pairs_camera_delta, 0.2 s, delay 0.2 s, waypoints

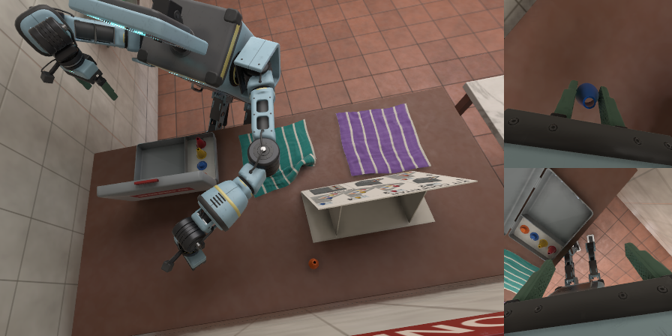R -501 -255 897, 11 43 90, -88 -38 29, 110. L -206 308 907, -16 61 78, -61 -68 40, 33. Base. Camera 1816, -11 -43 -90

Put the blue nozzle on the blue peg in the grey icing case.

R: position x=+0 y=+0 z=+0 | L: position x=+76 y=-107 z=-50 rotation rx=-0.3 ry=-1.8 rz=-3.8 grip=-3 | base forward=+0 left=+1 turn_left=+0.0
